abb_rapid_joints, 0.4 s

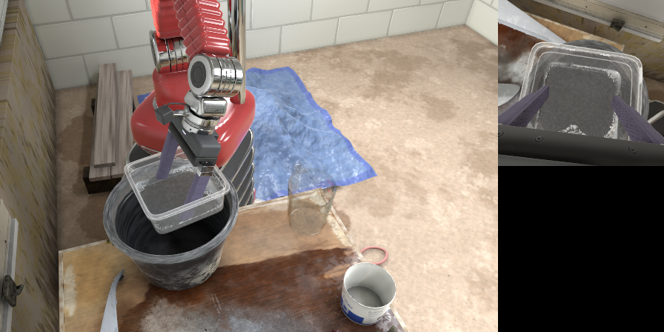R joints -40 11 113 -29 55 -84, 467 236 242, 32 -25 -91, -63 -77 -1, 123. Camera 987 608 917, -67 -26 -69, -37 93 1
MoveAbsJ [-40.2,11.0,112.9,-29.0,54.8,-83.7], vmax, fine, tool0;
g_MoveTo 122.6;

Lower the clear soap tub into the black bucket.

MoveAbsJ [-38.3,9.7,114.5,-29.2,54.4,-84.9], vmax, fine, tool0;
g_MoveTo 125.0;
